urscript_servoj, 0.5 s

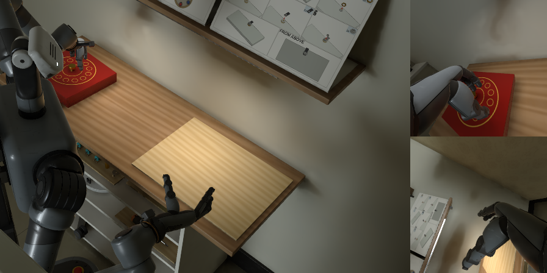R joints -30 18 54 140 -77 62 -113, 354 -317 406, 53 84 13, 82 -48 -31, 96, tips 17 -13 122, 29 106 123, 6 107 125, -18 107 121. L joints 20 139 -78 131 28 -28 138, 338 599 151, 11 -2 -99, -37 -93 -2, 50, tips 17 -13 124, 27 -80 125, 6 -80 124, -13 -40 67. Torso joints 660. Base. Camera -78 -1035 1399, 39 61 -69, 89 -44 12
servoj([-0.5178, 0.3061, 0.9403, 2.4436, -1.3446, 1.0800, -1.9783]) # right
rq_move(0) # right
set_thumb([0.017, -0.013, 0.122]) # right
set_index([0.029, 0.106, 0.123]) # right
set_middle([0.006, 0.107, 0.125]) # right
set_ring([-0.018, 0.107, 0.121]) # right
servoj([0.3489, 2.4263, -1.3546, 2.2797, 0.4916, -0.4887, 2.4139]) # left
rq_move(121) # left
set_thumb([0.017, -0.013, 0.124]) # left
set_index([0.027, -0.080, 0.125]) # left
set_middle([0.006, -0.080, 0.124]) # left
set_ring([-0.013, -0.040, 0.067]) # left
set_torso([0.660])
set_base([0.000, 0.000, 0.0000])

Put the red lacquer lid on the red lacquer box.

servoj([-0.5171, 0.3083, 0.9418, 2.4430, -1.3434, 1.0806, -1.9773]) # right
servoj([0.3066, 2.4783, -1.2145, 2.4017, 0.5942, -0.5816, 2.4104]) # left
set_middle([0.006, -0.080, 0.125]) # left
set_base([0.000, 0.000, 0.0003])
